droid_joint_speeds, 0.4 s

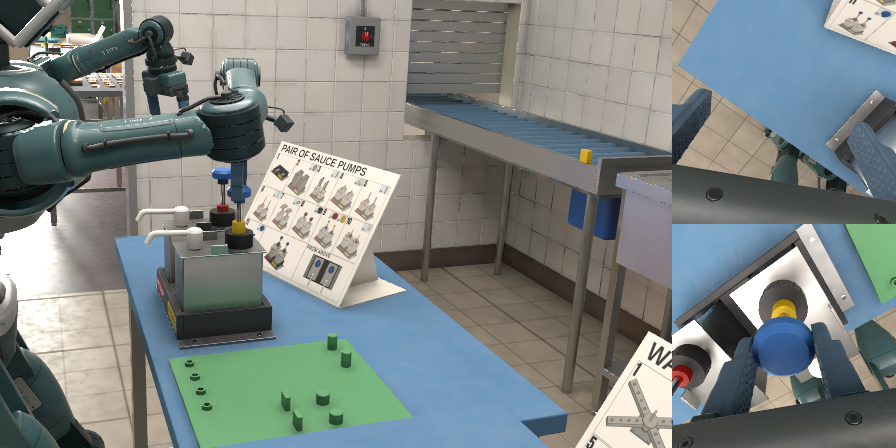R joints 99 19 -85 97 -80 97 -81, 422 -26 264, 0 0 -100, -35 -94 0, 42. L joints 115 84 -89 115 -84 107 -124, 367 413 316, 15 6 -99, 43 -90 1, 107. Torso joints 426. Base. Camera 97 -1418 623, 33 90 -28, 94 -34 4

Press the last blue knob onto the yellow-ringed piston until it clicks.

[0.01, 0.00, 0.00, 0.01, 0.00, 0.01, 0.01, 0.46, 0.00, 0.00, 0.00, 0.01, 0.00, 0.00, 0.00, 0.02, 0.001, 0.000, 0.000, 0.000]
